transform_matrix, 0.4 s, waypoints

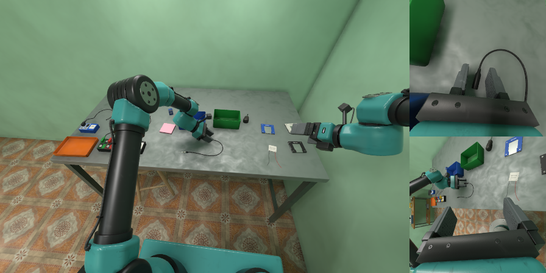R 486 -299 279, 60 52 -61, 16 -83 -54, 94. L 670 49 22, 1 -77 -64, -100 0 0, 36. Camera 49 9 700, 67 8 -74, 11 -99 0
right matrix: 0.783 0.160 0.601 0.486 -0.226 -0.827 0.515 -0.299 0.579 -0.539 -0.611 0.279; gripper: 0.094
left matrix: 0.000 -1.000 0.005 0.670 -0.642 -0.004 -0.767 0.049 0.767 -0.003 -0.642 0.022; gripper: 0.036

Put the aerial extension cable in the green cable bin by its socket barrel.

left matrix: 0.001 -1.000 0.007 0.670 -0.642 -0.006 -0.766 0.049 0.766 -0.004 -0.642 0.022; gripper: 0.000
